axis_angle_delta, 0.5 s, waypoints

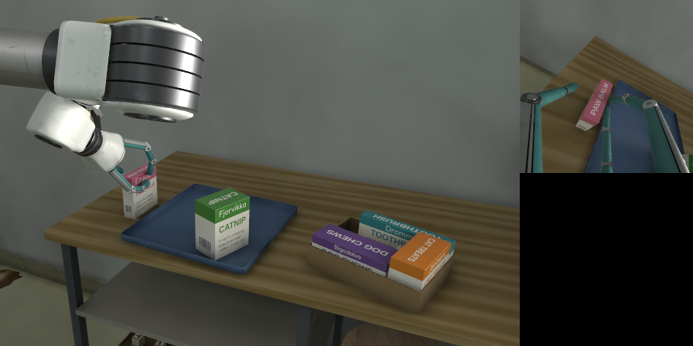R 506 -332 90, 78 -8 -62, -11 -99 -1, 50, tips 0 -68 200, 11 7 199, -11 7 200. Base. Camera -368 -848 510, 89 26 -38, 29 -96 4

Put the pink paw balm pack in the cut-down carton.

position: 0.0 0.0 0.0; gripper: 3.6; thumb: 0.0 2.3 0.0; index: 0.0 0.0 0.0; middle: 0.0 0.0 0.0
